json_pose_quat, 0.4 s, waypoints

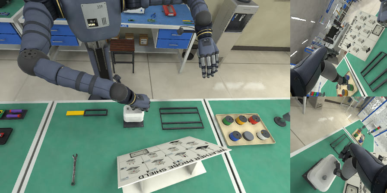R 574 51 151, 0 0 -100, 9 100 0, 7, tips 17 31 107, 18 63 108, 6 43 74, -10 40 66, -21 39 60. L 611 348 346, 42 10 -90, -77 56 -30, 92, tips 15 6 124, 21 -101 125, 4 -100 126, -12 -101 122, -27 -97 106. Camera 900 -137 763, -50 32 -80, 45 89 8
{"right": {"position": [0.574, 0.051, 0.151], "rotation": [0.001, -0.044, -0.999, -0.001], "gripper": 0.007, "thumb": [0.017, 0.031, 0.107], "index": [0.018, 0.063, 0.108], "middle": [0.006, 0.043, 0.074], "ring": [-0.010, 0.040, 0.066], "little": [-0.021, 0.039, 0.060]}, "left": {"position": [0.611, 0.348, 0.346], "rotation": [0.212, -0.466, 0.857, -0.059], "gripper": 0.092, "thumb": [0.015, 0.006, 0.124], "index": [0.021, -0.101, 0.125], "middle": [0.004, -0.100, 0.126], "ring": [-0.012, -0.101, 0.122], "little": [-0.027, -0.097, 0.106]}}

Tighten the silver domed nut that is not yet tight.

{"right": {"position": [0.575, 0.051, 0.136], "rotation": [-0.001, -0.035, -0.999, 0.003], "gripper": 0.000, "thumb": [0.017, 0.036, 0.107], "index": [0.018, 0.058, 0.108]}, "left": {"position": [0.610, 0.347, 0.346], "gripper": 0.091, "ring": [-0.012, -0.100, 0.121], "little": [-0.028, -0.100, 0.105]}}
